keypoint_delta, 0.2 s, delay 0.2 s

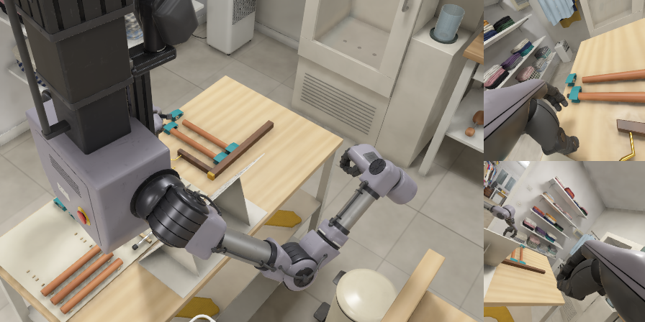R 352 1089 1021, -19 86 47, -33 -50 80, 0, tips 15 41 123, 21 51 125, 5 49 125, -12 41 60, -27 39 55. L -234 1349 1405, 6 100 -3, 2 -3 -100, 58, tips 15 -10 124, 24 -84 125, 5 -84 126, -11 -40 66, -27 -38 59. Base. Camera 2231, 4 73 69, 100 -5 0

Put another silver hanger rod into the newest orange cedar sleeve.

R502499497501503497498499504t501503499i500498499m500499500r500500500l500500500 L502502497500499504500499495t500500500i500500500m500500500r500500500l500500500 B490414553
